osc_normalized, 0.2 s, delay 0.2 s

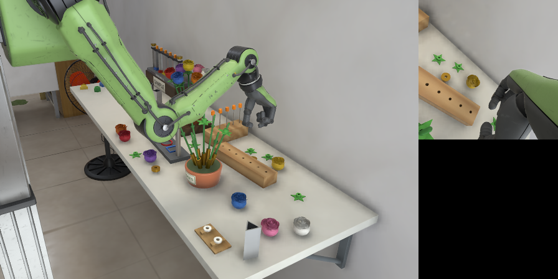R 549 -214 1033, -22 -12 -97, 97 -1 -22, 13, tips 17 27 107, 18 66 108, 6 43 73, -10 41 65. Base. Camera -121 -960 1492, 50 74 -45, 83 -55 2

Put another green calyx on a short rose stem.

[0.115, -0.211, -0.241, 0.038, -0.077, -0.213, 0.73, 0.000, 0.000, 0.000, 0.000, 0.000, 0.000, 0.000, 0.000, 0.000, 0.000, 0.000, 0.000, 0.000, 0.000, 0.000]
